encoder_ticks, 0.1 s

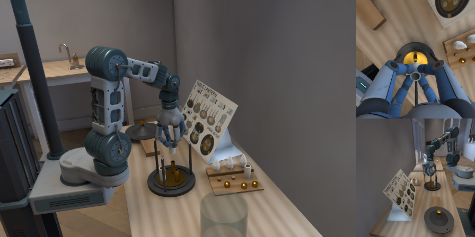R joints 40 -81 2 122 0 56 112, 414 90 172, 0 0 -100, 33 -95 0, 20, tips 0 -20 156, 19 0 156, 0 19 156, -20 0 156. Torso joints 591. Base. Camera 307 -974 785, 12 90 -43, 99 -15 -5
2500,1128,2067,3441,2050,2686,3320,20,0,-20,156,19,0,156,0,19,156,-20,0,156,591,0,0,2048

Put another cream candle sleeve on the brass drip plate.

2502,1128,2096,3472,2047,2621,3323,5,0,-12,153,8,0,150,0,7,150,-8,0,150,591,0,0,2048
